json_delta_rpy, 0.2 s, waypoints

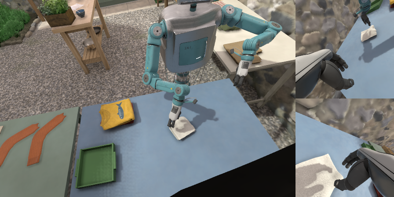R 541 -273 93, 0 3 -100, 65 -76 -2, 50, tips 15 14 124, 21 79 125, 4 79 126. L 440 162 203, 4 -2 -100, -83 55 -5, 36, tips 15 -21 124, 21 -72 125, 4 -73 125. Base. Camera 948 -444 938, -60 4 -80, 23 97 -12

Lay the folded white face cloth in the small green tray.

{"right": {"position": {"x": 8.4, "y": -3.9, "z": -6.0}, "rotation": {"roll": 2.1, "pitch": 1.6, "yaw": -8.0}, "thumb": {"thumb_x": 0.1, "thumb_y": -0.3, "thumb_z": 0.0}, "index": {"index_x": 0.0, "index_y": 0.2, "index_z": 0.0}, "middle": {"middle_x": 0.0, "middle_y": 0.1, "middle_z": 0.0}}, "left": {"position": {"x": -0.1, "y": 0.0, "z": 0.1}, "thumb": {"thumb_x": 0.2, "thumb_y": -0.1, "thumb_z": 0.0}, "index": {"index_x": 0.0, "index_y": 0.1, "index_z": 0.0}, "middle": {"middle_x": 0.0, "middle_y": -0.9, "middle_z": 0.0}}, "base": {"forward": 0.0, "left": -0.2, "turn_left": 0.0}}
